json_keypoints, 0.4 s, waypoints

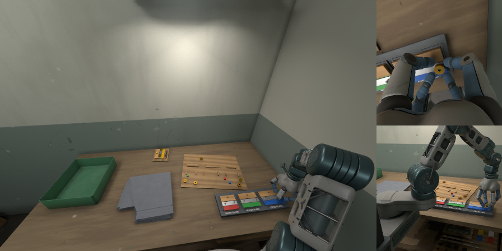R 370 -425 60, 0 0 -100, -88 -47 0, 34, tips 0 -27 157, 27 0 157, 0 27 157, -27 0 157. Base. Camera 30 152 773, 85 -10 -52, -12 -99 0
{"arm": {"points": [370.7, -425.4, 179.8, 394.1, -412.8, 59.7, 346.2, -438.0, 60.0], "thumb": [0.0, -26.5, 156.8], "index": [26.6, 0.0, 157.1], "middle": [0.0, 26.6, 157.3], "ring": [-26.8, 0.0, 157.5]}, "base": [0.0, 0.0, 0.000]}

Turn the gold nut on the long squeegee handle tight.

{"arm": {"points": [370.6, -424.5, 179.7, 373.9, -398.4, 59.5, 366.6, -451.7, 59.8], "thumb": [0.0, -26.3, 157.0], "index": [26.4, 0.0, 156.7], "middle": [0.0, 26.5, 157.5], "ring": [-27.5, 0.0, 157.1]}}
